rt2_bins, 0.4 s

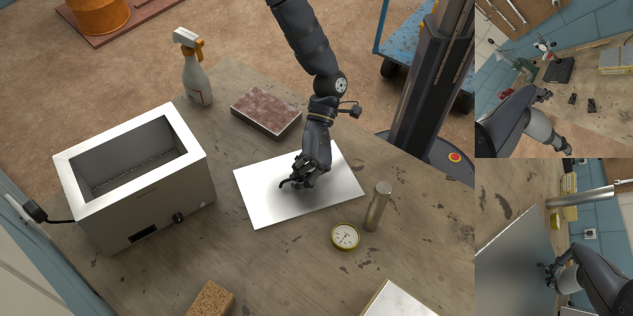R 372 -525 24, 20 -62 -76, 97 22 8, 6, tips 15 33 125, 23 49 125, 6 57 125, -10 43 56, -22 42 51. L 543 -31 338, 0 0 -100, -100 0 0, 96, tips 15 12 123, 21 -106 124, 4 -106 125, -13 -107 122, -28 -104 102. Camera 872 -608 827, -58 -5 -81, 4 99 -9

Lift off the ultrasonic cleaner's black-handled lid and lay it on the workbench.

0 128 128 127 128 128 128 187 127 125 128 128 141 126 128 133 128 128 127 134 128 127 132 128 128 128 128 128 128 0 128 128 128 128 128 128 128 128 128 128 128 128 128 128 128
